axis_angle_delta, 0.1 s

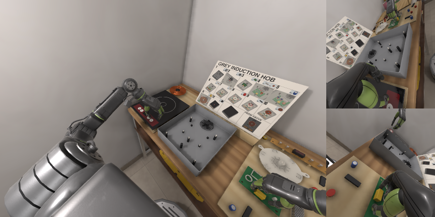R 374 -219 44, 0 -1 -100, 27 96 -1, 27, tips 15 17 124, 15 76 125, 6 43 74, -10 41 66, -21 39 59. L 418 337 110, 4 -2 -100, -48 88 -4, 37, tips 15 -21 124, 23 -73 125, 7 -72 125, -10 -40 66, -22 -39 60. Base. Head 35 43. Camera 90 48 572, 60 42 -68, 57 -82 0

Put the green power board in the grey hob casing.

right position: 0.0 0.0 0.0; gripper: 2.0; thumb: 0.0 0.5 0.0; index: 0.0 -0.5 0.0; middle: 0.1 0.0 0.0; ring: 0.0 0.0 0.0; little: 0.0 0.0 0.0
left position: 0.0 0.0 0.0; gripper: 3.7; thumb: 0.0 0.0 0.0; index: 0.0 -0.1 0.0; middle: 0.0 0.0 0.0; ring: 0.0 0.0 0.0; little: 0.0 0.0 0.0
base: 0.0 0.0 0.0
